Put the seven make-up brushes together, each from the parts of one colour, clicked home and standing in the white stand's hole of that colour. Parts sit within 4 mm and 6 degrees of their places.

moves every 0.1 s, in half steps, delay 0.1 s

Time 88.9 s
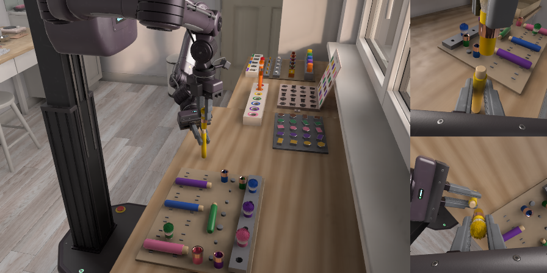C530 R498635512500600499573500431020e477538448 L499659512533541415407500463015e490581626

R497506503
hold
hold
hold
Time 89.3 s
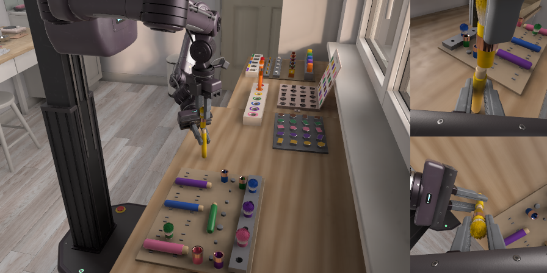C530 R498636514500600500573500431020e478539450 L499659512533541415407500463015e490581626

hold
hold
R500500498
hold
R498500498
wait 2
R498500500500500498500
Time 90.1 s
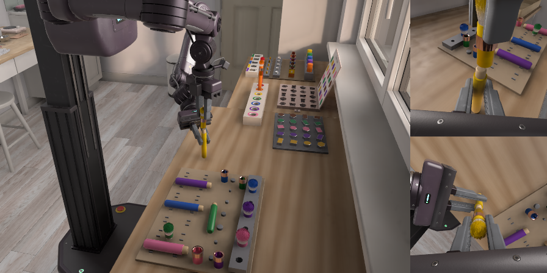C530 R498636514500600500573500431020e478540450 L499659512533541415407500463015e490581626

R500502500
R500506500502500498500
R498510500502500498500
R498514500
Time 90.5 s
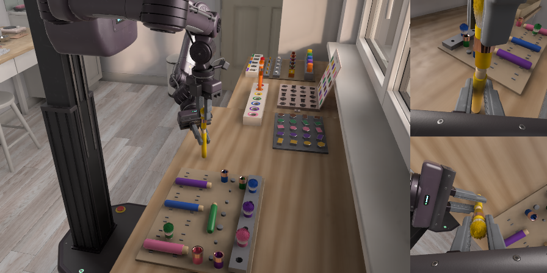C530 R498637515501600500573499431020e477540450 L499659512533541415407500463015e490581626

R498514500
R498512498
R498508498
R498504498
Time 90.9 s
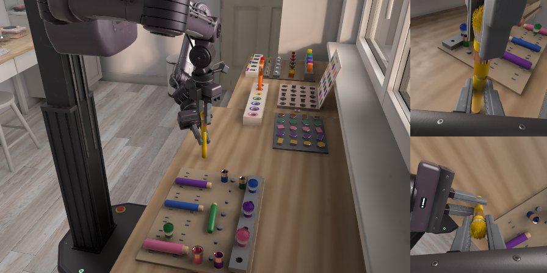C530 R498640515502600500573499431020e478542450 L499659512533541415407500463015e490581626

hold
hold
R498504498
R498512498
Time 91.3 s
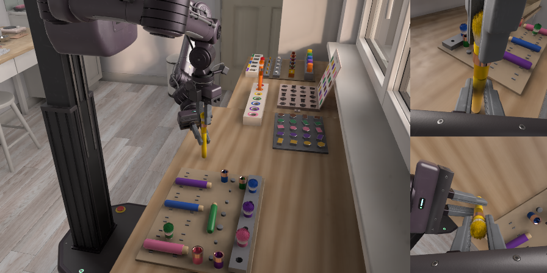C530 R498641514502600500573499431020e478542450 L499659512533541415407500463015e490581626

R498520498
R497528497
R497530495
R497532495
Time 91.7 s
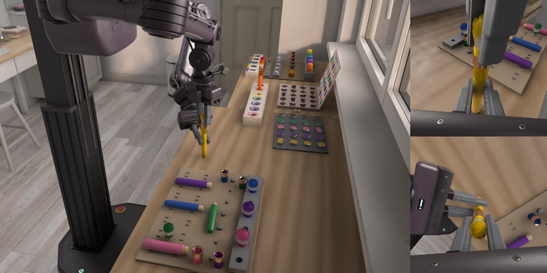C530 R498642515502600501573499431020e478543450 L499659512533542415407500463015e490581626

R497530495
R497526495
R495516495
R495504497
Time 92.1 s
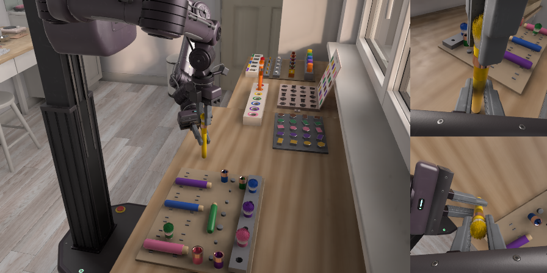C530 R498642515502600501573499431020e478543450 L499659512533542416407500463015e490581626

R498496498
R498490498
R496490501
hold
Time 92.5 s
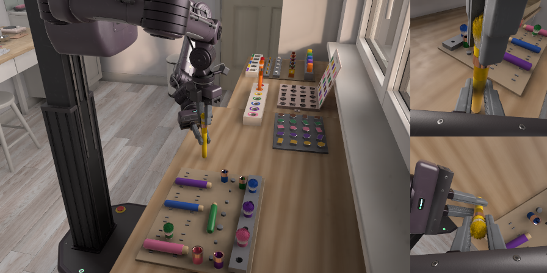C530 R498641514502600500573499431020e478543450 L499658512533541415407500463015e490581626

hold
hold
R498496500500500500515
hold
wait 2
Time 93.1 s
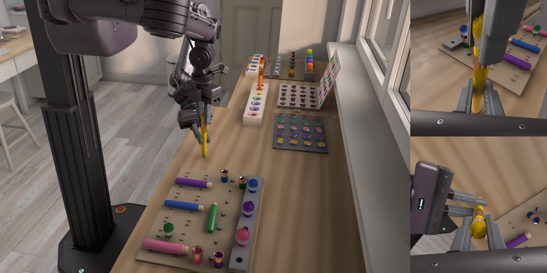C530 R498641515502600500573498431020e478543450 L499658512533541415407500463015e490581626

hold
hold
R497498497
R497486497
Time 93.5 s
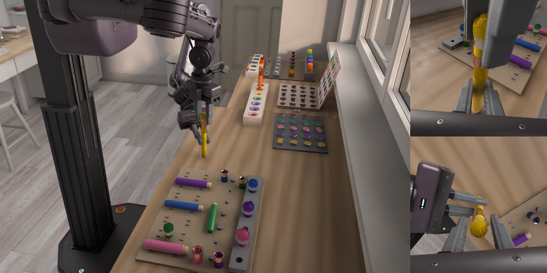C530 R498640515502600500573499431035e478542450 L499659512533541415407500463015e490581626

R498470498e497478497 Le503500497
R497450495e495458495
R499436486500496500500e489440488 L498498502
R500444463500492500500e477444468 L505496513500498500500
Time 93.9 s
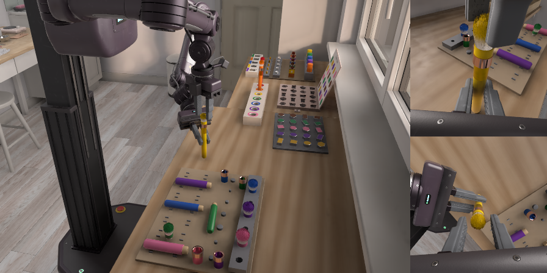C530 R498634514502600500573499431035e477537449 L499659512533541415407500463015e491581626

R501464440500488500471 L514492528500494500500
R503484420500482500500 L524488552502490500500e476488548
R506490408500480500500 L536476572500486500500e468476567
R507494404498478500500 L541468583500484500500
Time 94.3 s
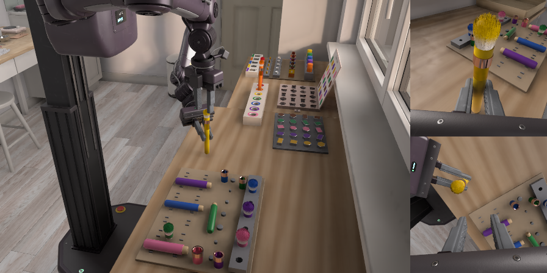C530 R499625502502600500579499439035e470529439 L502657519537542417409500459015e488579632

R505494405498478500500 L545462584500484498500
R506494407498480502500 L545462584500484500500
R507494404498480500500e450492460 L544464587500482500500
R507492404500478500500e451490466 L546474588500482500500
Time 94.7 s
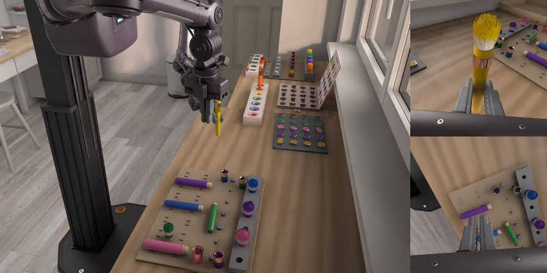C530 R501624481501600500588499452002e458527427 L512650537547542422414500448015e481569647

R505492405500478500500 L547486590500484500500
R505494405498478500500 L547494592500482500500
R508494406498478500500 L548498594500482500500
R506492407498480500500 L548498594502482500500
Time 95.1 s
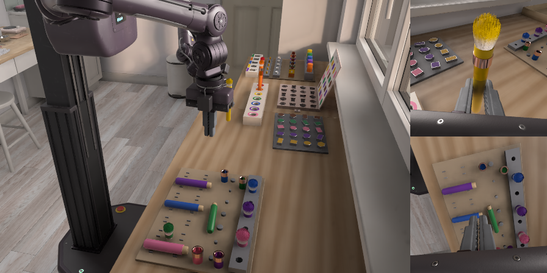C530 R503623459501600500595499468002e446526419 L523646558557542429422500437015e473560656

R506494408498480500500e475498489 L548500594502482502500
R504506417500482500500e484500493 L548498594500482500500
R504520434500484500500e495506497 L548498594500482500500
R501544459498490500500 L548498596500482500500
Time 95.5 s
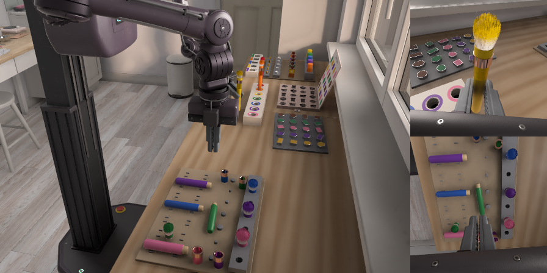C530 R504623440500600500598500482002e439527416 L534646578566543438431500427015e466555661

R502564481498496500500 L548498596500482500500
R499578494e521546502 L546498594500482500500
R498582500 L546498594500482498500
R496584499e517550502 L546498594500480498500
